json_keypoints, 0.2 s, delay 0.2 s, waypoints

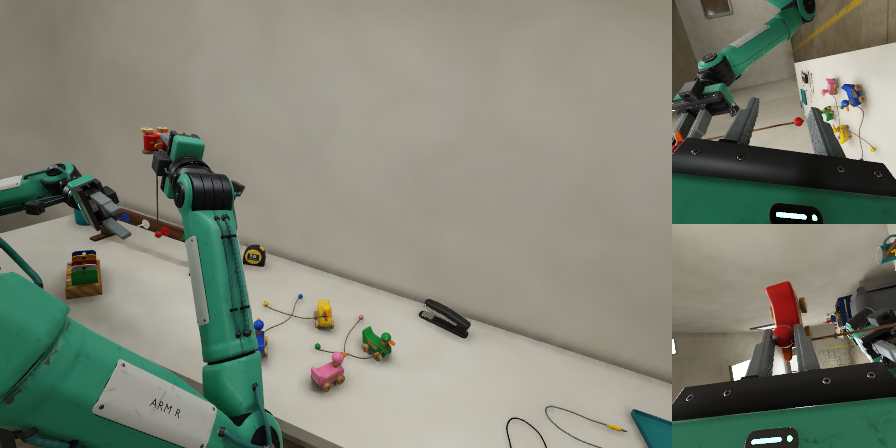R 534 -89 1291, 52 84 16, -1 19 -98, 23. L 495 -4 1118, -21 -97 -13, 36 5 -93, 56. Camera -38 -616 1451, 90 25 -35, 33 -93 17
{"right": {"points": [472.2, -189.6, 1271.8, 534.4, -92.6, 1311.7, 533.9, -84.5, 1269.5]}, "left": {"points": [519.3, 112.5, 1133.3, 508.4, -2.1, 1082.3, 480.8, -5.7, 1153.3]}}

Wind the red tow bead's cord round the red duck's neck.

{"right": {"points": [490.8, -203.2, 1265.2, 552.0, -103.9, 1295.0, 552.0, -100.0, 1275.4]}, "left": {"points": [522.9, 124.1, 1133.9, 511.5, 9.4, 1083.4, 484.1, 6.1, 1154.5]}}
